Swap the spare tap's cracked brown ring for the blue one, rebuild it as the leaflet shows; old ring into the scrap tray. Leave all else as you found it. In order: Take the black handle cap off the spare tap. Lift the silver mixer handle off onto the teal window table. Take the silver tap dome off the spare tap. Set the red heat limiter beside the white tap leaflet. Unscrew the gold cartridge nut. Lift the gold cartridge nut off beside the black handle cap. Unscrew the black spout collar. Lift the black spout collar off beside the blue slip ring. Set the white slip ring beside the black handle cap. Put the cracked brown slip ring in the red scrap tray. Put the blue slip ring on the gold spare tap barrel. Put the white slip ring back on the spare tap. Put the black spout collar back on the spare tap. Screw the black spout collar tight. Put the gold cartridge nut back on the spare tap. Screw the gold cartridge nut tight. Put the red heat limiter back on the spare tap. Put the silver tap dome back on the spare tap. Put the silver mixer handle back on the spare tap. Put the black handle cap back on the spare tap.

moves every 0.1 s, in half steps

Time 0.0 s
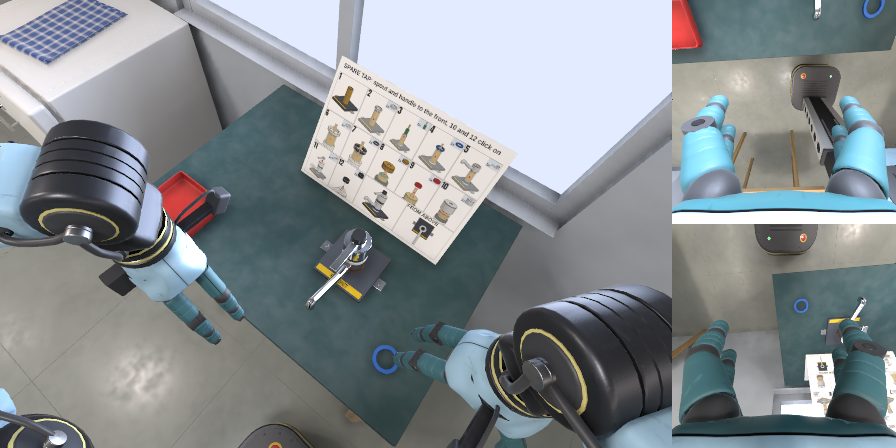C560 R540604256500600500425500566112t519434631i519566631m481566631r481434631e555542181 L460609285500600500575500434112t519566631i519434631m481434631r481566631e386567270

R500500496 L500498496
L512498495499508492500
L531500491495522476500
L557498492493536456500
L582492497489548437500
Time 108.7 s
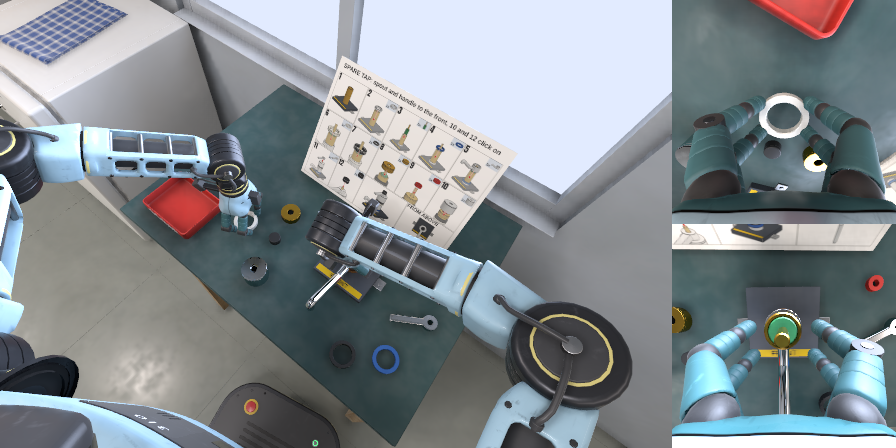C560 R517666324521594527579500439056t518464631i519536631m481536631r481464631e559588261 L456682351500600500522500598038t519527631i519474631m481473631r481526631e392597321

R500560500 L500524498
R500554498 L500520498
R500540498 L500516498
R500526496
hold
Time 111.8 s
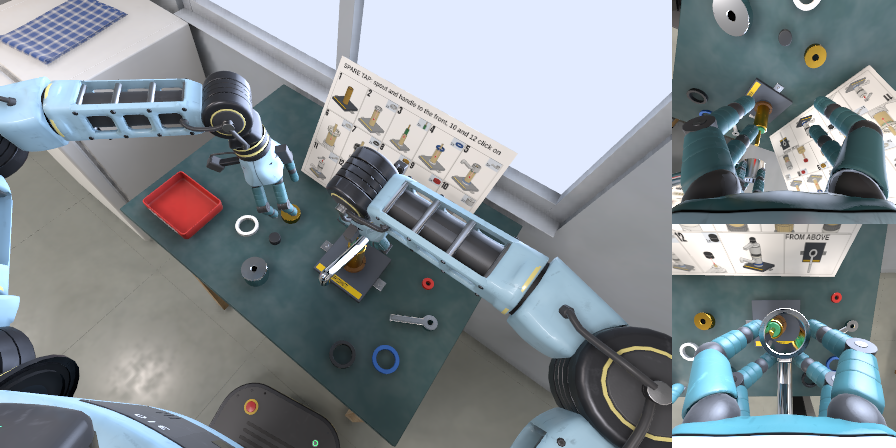C560 R526637324519595524579500439040t519473630i519529631m481514629r481487628e564577253 L484640342528596501496500600061t519539631i519462631m481462631r481538631e394583321

R641456483 L606498458502472466500
R647466482 L606498458504472465500
R647468482 L604500459504472465500
R647470482 L604500459506472465500
R645470482e538506440 L604502457508470465500
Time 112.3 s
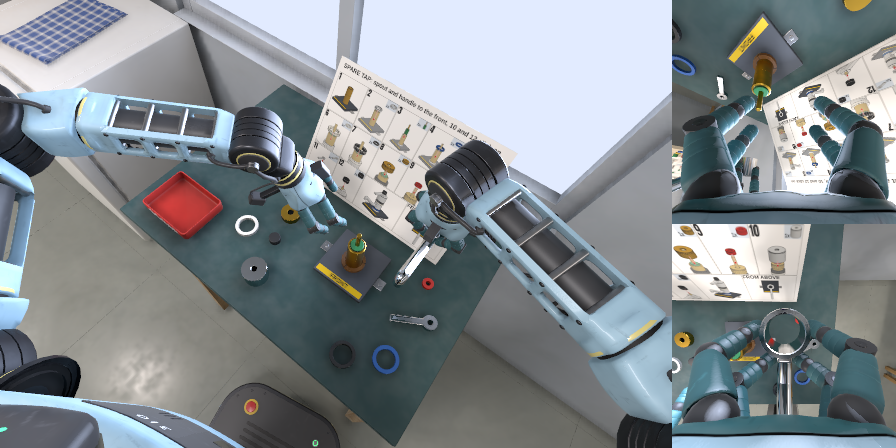C560 R554631321518595524579500439040t519473630i519529631m481514629r481487628e576578239 L505640335547587512477500597061t519539631i519462631m481462631r481538631e402584322

R641472483e530506446 L602506459509472467500
R621476485e522504459 L592528460509474469500
R595480486e515504470 L577554468507480475500
R559486492 L550576477506486481500
L527584485e533544507
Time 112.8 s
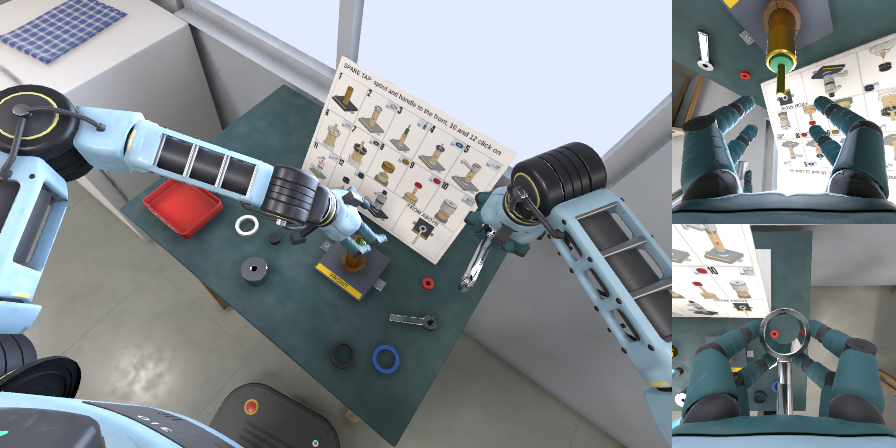C560 R575627319518595524579500439040t519473630i519529631m481514629r481487628e580579231 L522647329558578524462500593061t519539631i519462631m481462631r481538631e415586324

L507576493e523536504
R500496498 L500562496e512530503
L496542498
hold
L498510498
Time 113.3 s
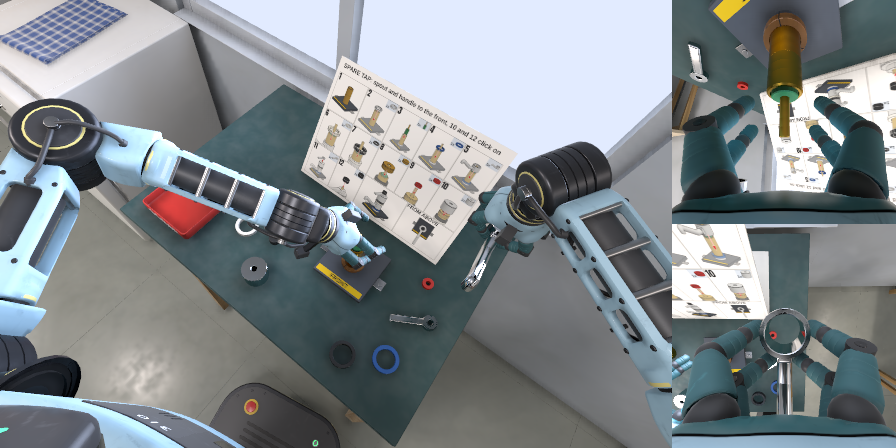C560 R575627319519595524579500439040t519473630i519529631m481514629r481487628e581579230 L522657329559577525462500592061t519539631i519462631m481462631r481538631e417591324

hold
hold
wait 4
R494498499 L494500499
hold
Ri501460481m501473484r501525486
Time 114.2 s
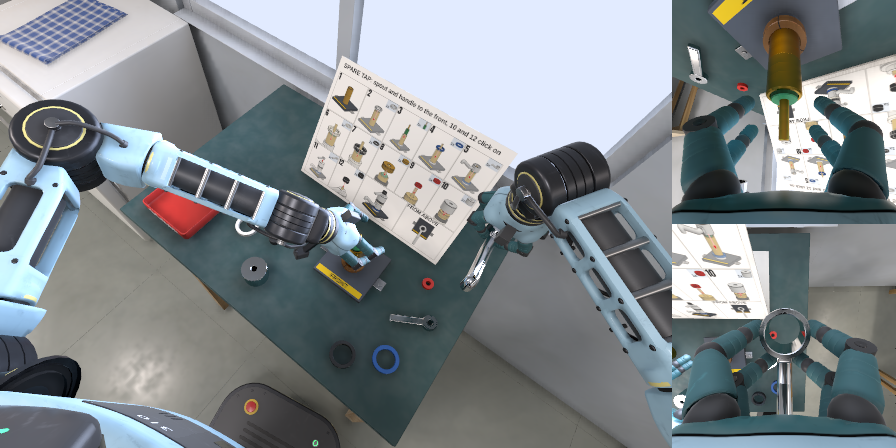C560 R575627319519595524579500439040t519473630i519529631m481514629r481487628e581579230 L522658329559577525462500592061t519539631i519462631m481462631r481538631e417592324

hold
hold
R498496498 L498530498
L498562498
Re498500504 L498594498e516556500
L498604498e518564498
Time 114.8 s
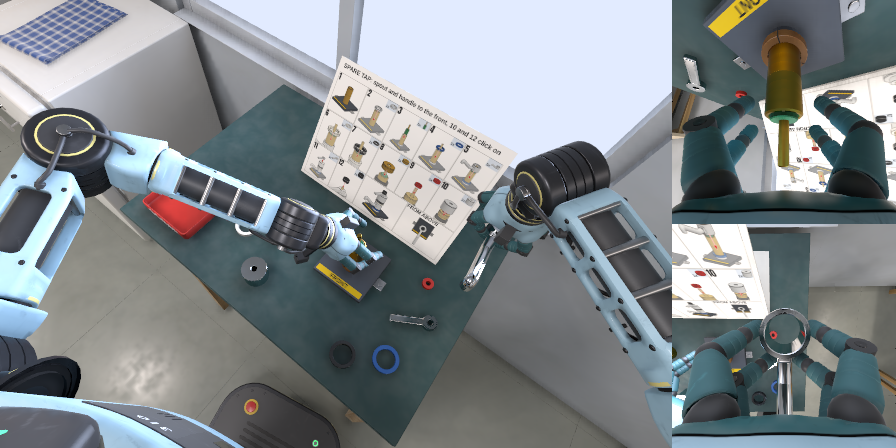C560 R575627319519595524579500439040t519473630i519529631m481514629r481486629e580579231 L522665329559577524462500592061t519539631i519462631m481462631r481538631e418596325

L496594498e516556496
L496574496e514542497
L496544496e508528497
hold
hold
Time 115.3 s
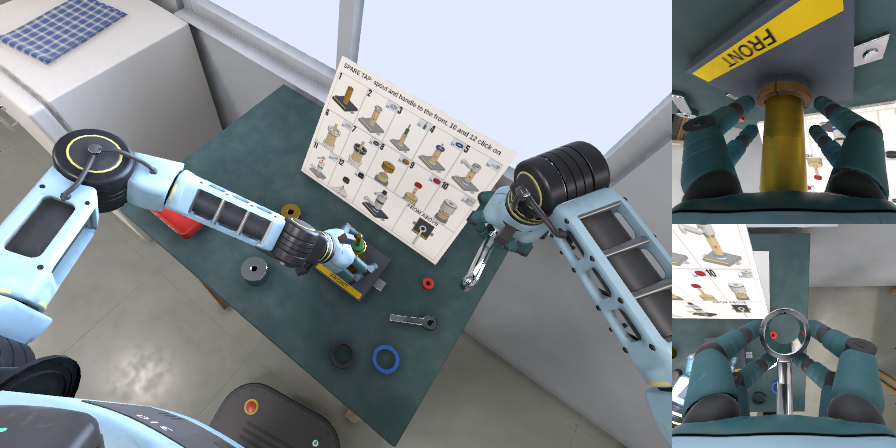C560 R575627319519595524579500439040t519473630i519529631m481514629r481486629e581579231 L522679329559577524462500592061t519539631i519462631m481462631r481538631e420604324

hold
hold
L498500498t500494500i500506500m500506500r500494500
Ri501459481m501473485r501525486 L498500498500498500500t500498500i500502500m500502500r500498500
L498500498500500500500t500495500i500508500m500508500r500492500
Lt500495500i500505500m500505500r500495500
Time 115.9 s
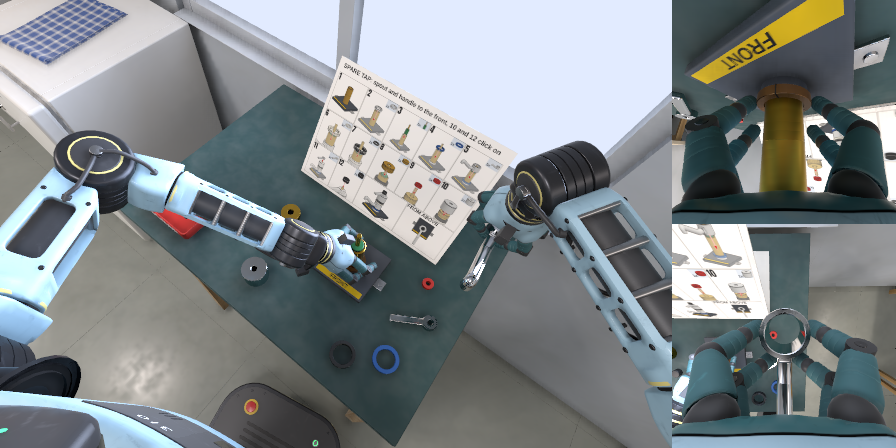C560 R575627319519595524579500439040t519473630i519529631m481514629r481486629e580579231 L522679329559577525461500592054t519535631i519465631m481465631r481535631e420605324

Li500501500m500505500r500495500
L498496498t500501500i500499500m500505500r500495500
L498478498t500498500i500505500m500503500r500497500
Ri501459480m501473485r501525486 L498454498t500495500i500511499m500507499r500493499
L498424498t500491498i500516497m500511497r500489497e492452505
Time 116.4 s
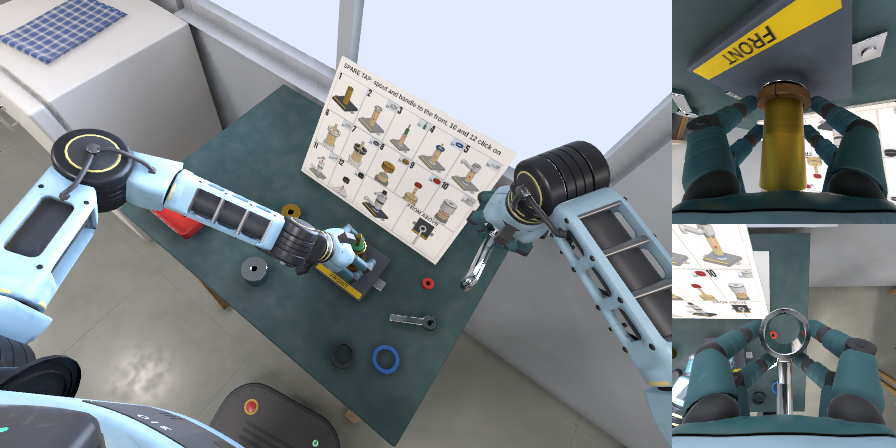C560 R575627319519595524579500439040t519473630i519529631m481514629r481486629e580579231 L522677329559577525462500592052t519534631i519466631m481472631r481527631e419603324

Re498500504 L498402498t500490498m500511497r500489497e488438503
L498388498t500489498i500516497m500509498r500491498e488428499
Ri501459480m501473485r501525486e498498504 L498380498e486430498
Ri501459480m501473485r501525486 L498378498e483434496
Ri501459480m501473485r501525486 L494378499m500501500r500499500e481438494
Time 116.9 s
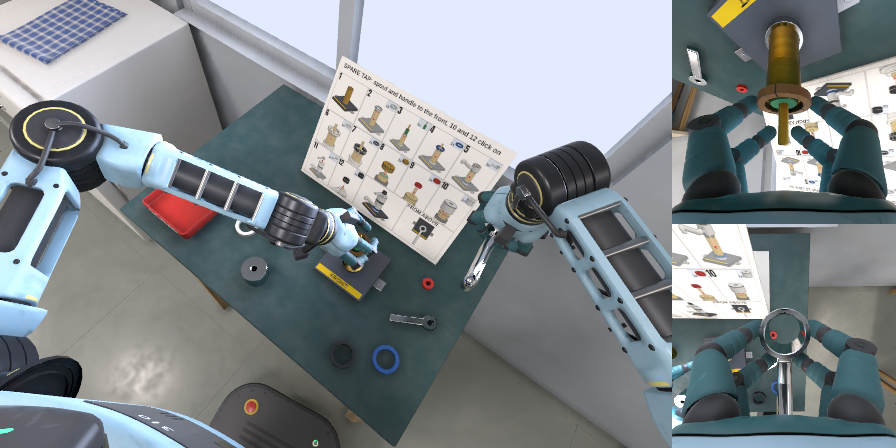C560 R575627319519595524579500439040t519473630i519529631m481514629r481486629e580579231 L522656329559577525462500592050t519533631i519467631m481484628r481516628e416591324

Ri501459480m501473485r501525487 L471386509498496502500e463442492
Ri501459480m501473485r501525487 L442400518498492504500e439450490
Ri501459480m501473485r501525487 L405430532497488506500e410464487
Ri501459480m501473485r501525486 L378460541497484506500
Ri501459480m501473485r501525486 L360484547497480506500
